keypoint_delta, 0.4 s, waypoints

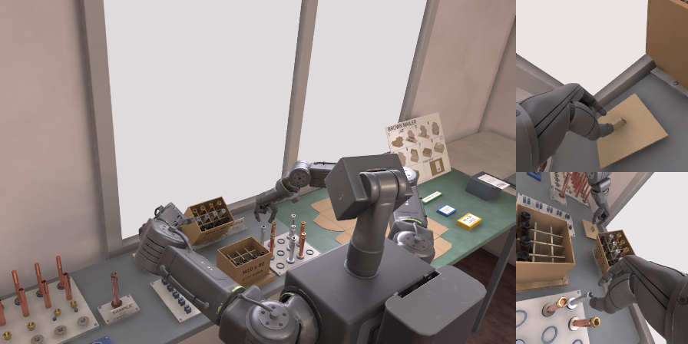R 84 816 1227, 0 100 0, -99 0 13, 13, tips 13 21 105, 13 57 106, 6 36 62, -8 34 55, -18 33 50. L -259 888 1154, -6 99 8, 68 10 -73, 9, tips 13 -24 105, 13 -54 106, 6 -36 63, -8 -34 56, -18 -33 50. Base. Camera 952, 4 46 88, 100 -8 0

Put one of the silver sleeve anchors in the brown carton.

R501503502504499500496499501t500499500i500500500m500500500r500499500l500500499 L500500500t500500500i500500500m500500500r499500500l500500500
